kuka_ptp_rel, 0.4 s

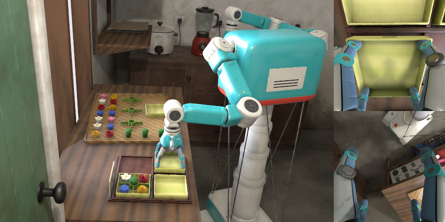R joints 91 19 -58 98 92 -105 7, 353 21 280, 0 0 -100, 0 100 0, 126, tips 0 -73 123, 72 0 123, 0 72 123, -72 0 123. L joints -60 1 75 111 -120 97 38, -222 556 44, 2 0 -100, -44 90 -1, 121, tips 0 67 123, 67 0 124, 0 -67 124, -67 0 124. Torso joints 473. Base. Camera -1272 978 792, 84 -32 -43, -33 -94 5

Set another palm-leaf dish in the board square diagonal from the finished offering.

L: PTP_REL {A1 0.23, A2 0.06, A3 -0.24, A4 -0.52, A5 -0.33, A6 -0.38, A7 -0.24}
L: GRIP(126.0)
L: SET_index({index_x 1.0, index_y 0.0, index_z -1.0})
L: SET_middle({middle_x 0.0, middle_y -1.6, middle_z -0.9})
L: SET_ring({ring_x -1.0, ring_y 0.0, ring_z -0.5})
